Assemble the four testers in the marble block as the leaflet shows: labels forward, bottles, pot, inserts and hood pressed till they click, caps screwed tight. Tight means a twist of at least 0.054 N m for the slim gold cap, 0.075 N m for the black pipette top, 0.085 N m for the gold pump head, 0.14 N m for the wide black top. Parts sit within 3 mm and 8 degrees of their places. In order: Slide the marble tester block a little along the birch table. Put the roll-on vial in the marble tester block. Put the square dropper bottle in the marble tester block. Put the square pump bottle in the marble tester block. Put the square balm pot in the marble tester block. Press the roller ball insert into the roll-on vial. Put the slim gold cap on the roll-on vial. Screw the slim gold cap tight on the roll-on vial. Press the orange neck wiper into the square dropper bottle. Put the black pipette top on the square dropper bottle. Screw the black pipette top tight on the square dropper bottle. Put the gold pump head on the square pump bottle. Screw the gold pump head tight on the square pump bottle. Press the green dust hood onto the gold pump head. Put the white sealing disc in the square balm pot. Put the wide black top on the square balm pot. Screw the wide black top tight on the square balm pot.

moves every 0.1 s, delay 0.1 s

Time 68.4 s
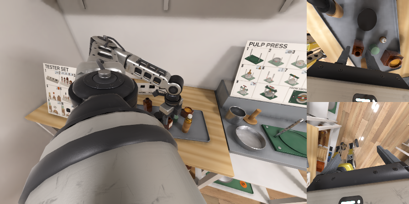C543 R584542189500600500537500407110e552491124 L521615335500600500573500569046e455534352 E568543

L500509500
L500504500
hold
hold
L500500500500500500460
L500500500500500500460
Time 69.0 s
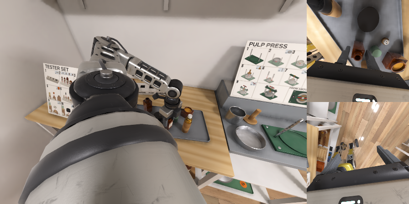C543 R584542189500600500537500407110e552491124 L521618335500600500573500569046e457534353 E568543

L500500500500500500460
L500500500500500500490
L500498500500500500490
L500486502500502500490
L499475508500504500500
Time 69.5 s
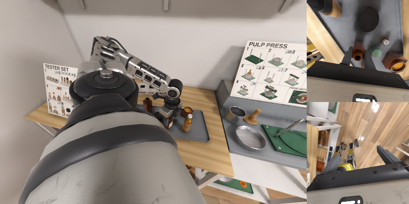C543 R584542189500600500537500407110e552491124 L521617335500600500573500568031e457534353 E568543

L496474526500508500500
L494478544500512501500
L493487554500513501500
L492494557500513500500
L489497558500514500500e496502499
